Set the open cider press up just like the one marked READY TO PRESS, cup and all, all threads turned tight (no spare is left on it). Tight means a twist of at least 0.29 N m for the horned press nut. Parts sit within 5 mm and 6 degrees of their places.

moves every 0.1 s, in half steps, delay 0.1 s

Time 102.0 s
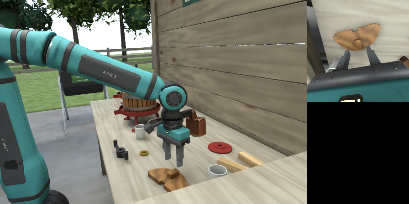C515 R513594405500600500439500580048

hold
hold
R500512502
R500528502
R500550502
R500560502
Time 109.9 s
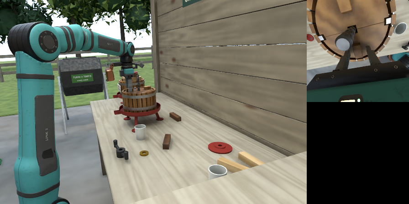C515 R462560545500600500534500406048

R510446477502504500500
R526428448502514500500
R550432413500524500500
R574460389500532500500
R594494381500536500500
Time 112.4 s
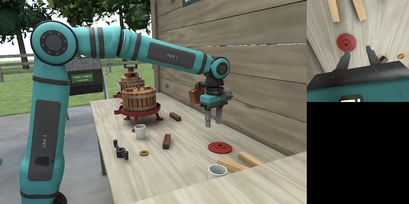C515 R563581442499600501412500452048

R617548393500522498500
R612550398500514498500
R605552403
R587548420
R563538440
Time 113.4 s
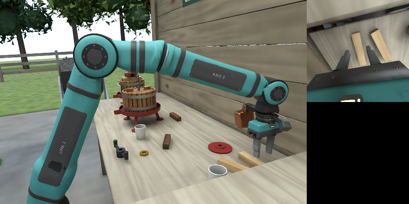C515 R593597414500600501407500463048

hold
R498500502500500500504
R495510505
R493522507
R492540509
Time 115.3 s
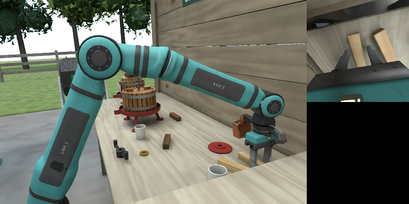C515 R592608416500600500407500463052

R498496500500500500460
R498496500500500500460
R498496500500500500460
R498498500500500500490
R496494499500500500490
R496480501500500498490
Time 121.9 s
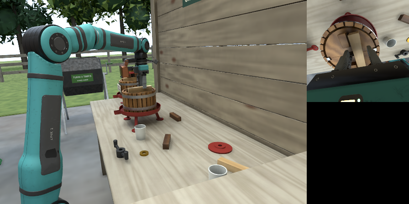C515 R484552543500600500533500406052

R565440422500522500500
R580464394502530500500
R586494379500532500500
R587518373500534500500
R585532375500536500500
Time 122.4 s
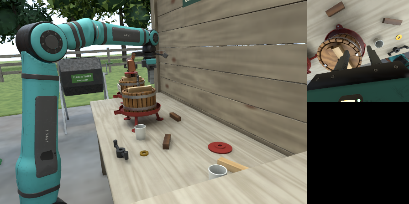C515 R501548521499600501511501401052

R583540375500538498500
R583544375498538498500
R583546375498538498500
R583548375498540500500
R581550374498540500500
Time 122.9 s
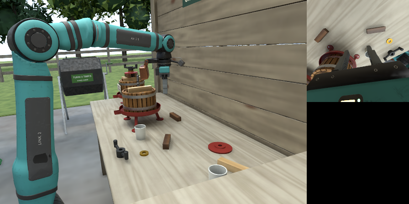C515 R516557497500600501486501401052

R581550374498542500500
R581548376500540498500
R583548377500540498500
R583548377498540498500
R583550377498540500500
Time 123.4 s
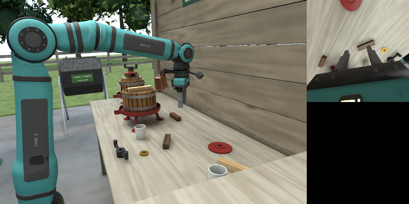C515 R534568471500600501457501410052

R581550376498538500500
R581550376498536500500
R581550376498532500500
R581550376498530498500
R583552377498528498500
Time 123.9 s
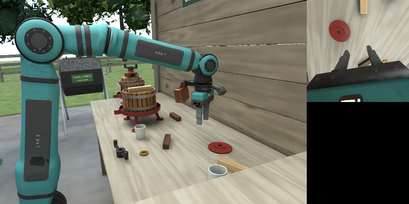C515 R551579444499600501435500424052

R581552376498524498500
R581554378498520500500
R578556382500514500500
R574556389
R561552407
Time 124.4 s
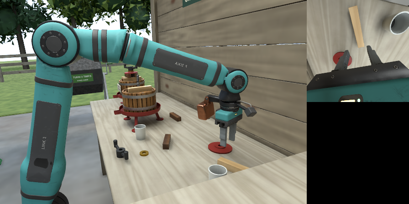C515 R568591418499600501425500433052

R542540434
R525526462
hold
R503502494
hold
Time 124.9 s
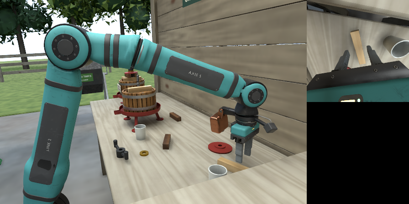C515 R574597409500600501425500433052

R498498500
hold
R498498500
hold
R498498502
R495498503
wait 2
R498496502
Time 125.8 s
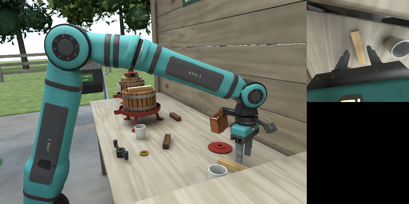C515 R574597410500600501425500433052

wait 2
R498510500
R498524498
R498544498
R498554498
R498548500
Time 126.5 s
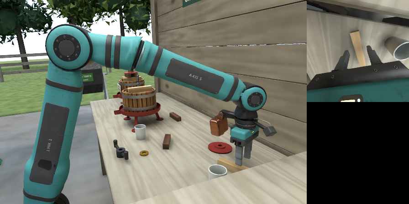C515 R574602410500600501425500433052

R498534500
R498518500
R498506500
hold
hold
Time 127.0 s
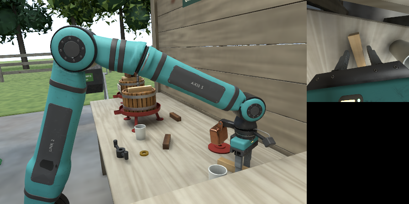C515 R574608409500600501425500433052

R498496502500500500460
R498496502500500500460
R498496500500500500460
R498496500498500500469
R498494500
R497480504
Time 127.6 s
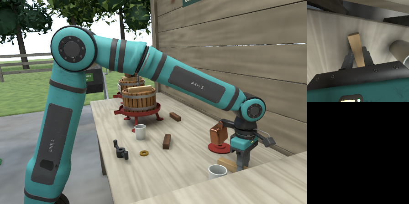C515 R574608409500600500425500433027

R492460509500498498500
R478430533500494498500
R461408560500488500500
R443402590500484500500
R434408608502482500500
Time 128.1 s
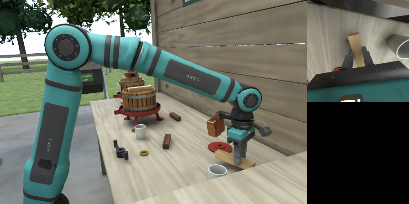C515 R570597416500600500428500430027

R428416619502480500500
R425420623502478500500
R423424624500478500500
R423426624500476500500
R423426624502474500500
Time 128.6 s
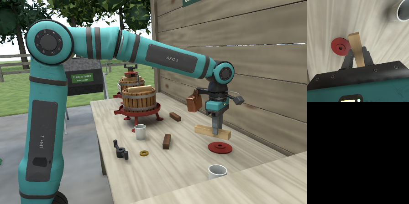C515 R556580441501600500440500420027

R423428626502472502500
R423428626502472502500
R421428626500472500500
R423428626502472500500
R423430626502470500500
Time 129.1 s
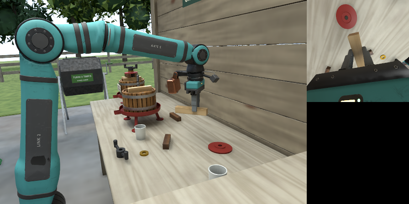C515 R540565468500600500457500410027

R423430626502470500500
R423430626500470500500
R423428626500470500500
R423428626502470502500
R423430626502470502500
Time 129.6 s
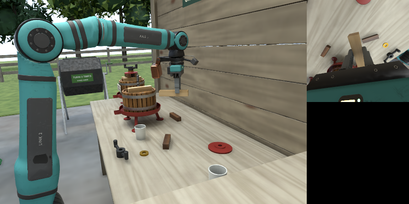C515 R522548498501600500480500402027

R423430626502470500500
R423432626500472500500
R423430626500472500500
R422432628502474502500
R424436629502474502500
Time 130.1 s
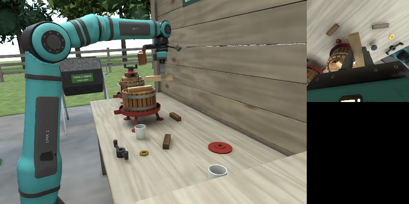C515 R508535522501600500499500400027

R422440630502476500500
R420448630500478500500
R418464632500478500500
R416486629502478500500
R417528615502478500500
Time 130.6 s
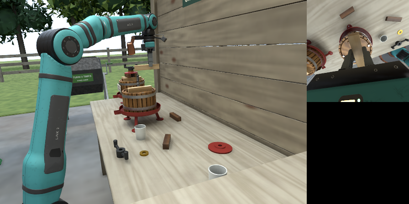C515 R492525550501600499516499401027

R421564592502480500500
R437598546502480502500
R459610505502482502500
R478594478502486502500
R491566472500490500500
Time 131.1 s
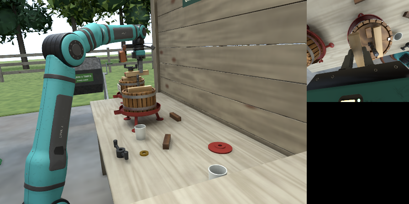C515 R478541564500600500530500405027

R497534481500494500500
R500514490
hold
hold
hold
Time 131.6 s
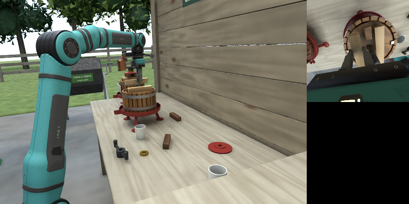C515 R477548562500600500534500406027

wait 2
R501496494
hold
R501494494
hold
R501496496
hold
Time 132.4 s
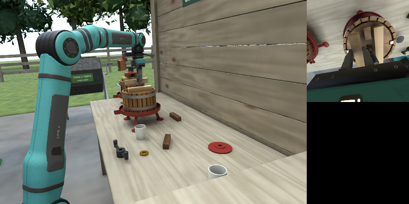C515 R477548561500600500534500406027

hold
R502506490
R503516484
R503532484
R502542488
R501540494
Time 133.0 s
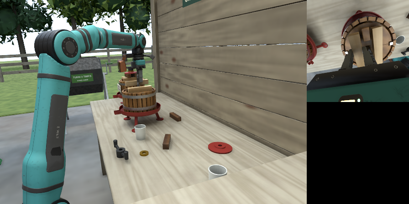C515 R478551559500600500534500406027

R499532496
hold
hold
R500498498
hold
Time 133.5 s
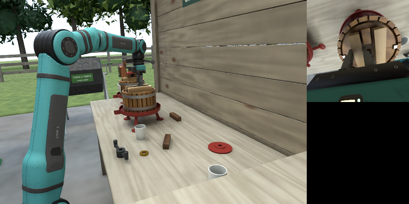C515 R478557559500600500534500406027

R500498498
hold
R500498498500500500525
hold
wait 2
R499488496
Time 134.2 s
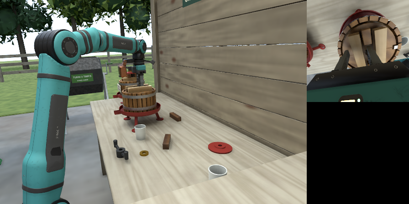C515 R478557559500600500534500406052

R499472496
R513450484500510498500
R537430464500528498500
R560430436502552500500
R569446409502570500500
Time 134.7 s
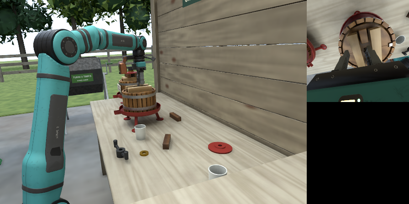C515 R483547554500600500521500402052

R568470390500580500500
R562488381500586500500
R556504380500590500500
R550516381500592500500
R543530384500592500500
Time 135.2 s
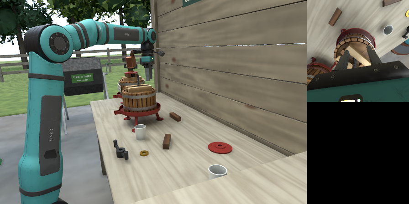C515 R495545533500600501465501406052

R536546387500592500500
R532560390500590500500
R527572391498588500500
R523578392498584500500
R521584392498582500500
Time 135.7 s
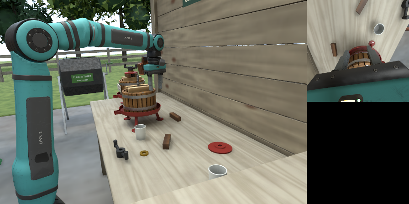C515 R502556509500600500414500449052

R521588392500578498500
R521592392500572498500
R519596392500566498500
R519600392500558500500
R519600396500544500500
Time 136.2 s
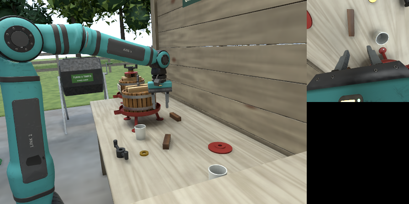C515 R507576486500600501400500502052

R517600404
R514588421
R510566445
R506540467
R501518484
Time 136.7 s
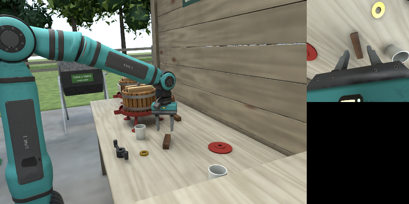C515 R510595469500600501401499517052

hold
hold
hold
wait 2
R498498502
hold
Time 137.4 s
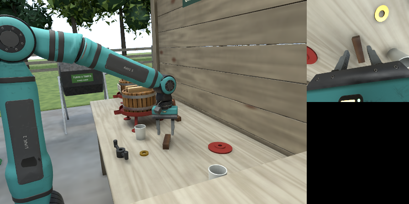C515 R510597468500600500401500516052

R498500502
hold
hold
hold
R500510502500502500500
R501526504
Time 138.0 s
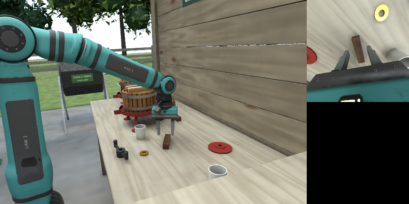C515 R510597468500600500401500516052

R501548504
R502560502
R500554500
R498538498
R498520498
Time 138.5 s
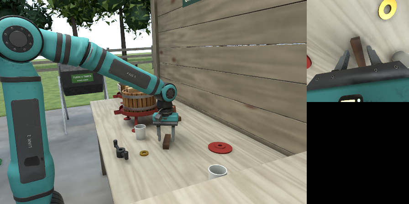C515 R510608469500600500401500517052

hold
hold
hold
R498498500500500500460
R498498500500500500460
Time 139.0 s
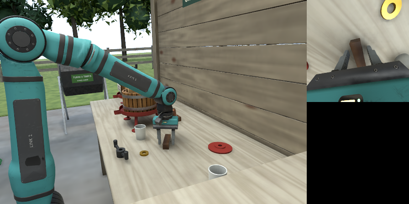C515 R510609469500600500401500517048

R498498500500500500460
R498498500500500500473
R500494500
R500478502
R499456506500498498500
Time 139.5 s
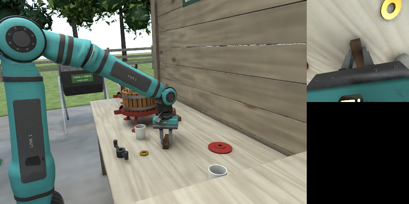C515 R510609469500600500401500517026

R496420524500494498500
R492390543500490500500
R492370570500486500500
R489366587500484500500
R488368601500482500500
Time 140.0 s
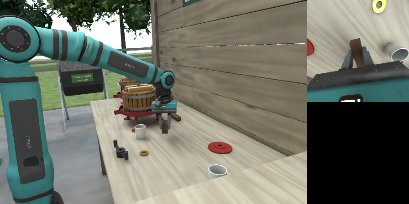C515 R509587479501600500400501510026

R487372607500480500500
R487376609500478502500
R484378613502476500500
R484382615502476500500
R479384618502476500500
